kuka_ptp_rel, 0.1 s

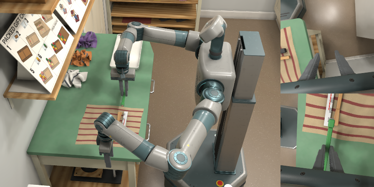R joints 95 9 -80 98 -83 99 0, 531 57 882, -1 0 -100, 100 1 -1, 13. L joints 98 72 -83 99 95 -104 27, 538 520 893, 0 0 -100, 1 100 0, 50. Torso joints 524. Base. Camera 284 1427 2195, 8 -72 -69, -100 -10 -2

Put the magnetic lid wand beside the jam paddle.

R: PTP_REL {A1 0.17, A2 -2.63, A3 -0.19, A4 -2.40, A5 -0.23, A6 -0.19, A7 0.21}
R: GRIP(9.5)
